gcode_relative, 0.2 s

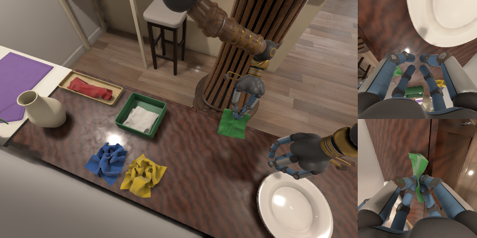R 575 19 70, 67 -1 -74, -51 72 -48, 5, tips 0 -11 181, 13 3 182, 2 13 182, -11 -1 183. L 756 188 116, 9 -30 -95, 73 67 -14, 24, tips 0 22 179, 22 0 179, 0 -22 179, -22 0 179. Base. Camera 1036 -112 745, -44 -15 -88, -35 93 2

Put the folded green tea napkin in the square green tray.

T1 G91 G1 X7.5 Y-4.6 Z18.2 A0.2 B4.1 C0.0 S0.0
T2 G91 G1 X0.0 Y0.0 Z0.0 A0.0 B0.0 C0.0 S24.2
